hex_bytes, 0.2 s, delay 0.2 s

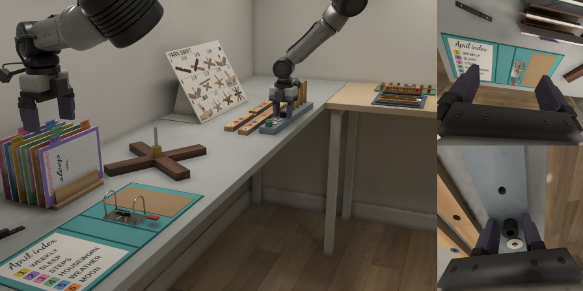R 233 480 1799, 0 100 0, 88 0 -47, 40. L -371 279 1034, 0 100 0, 44 0 90, 94. Base. Camera 518, -1 32 95, 100 2 0

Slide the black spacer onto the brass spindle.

800800800800800800FFF800800800800800800000800800800
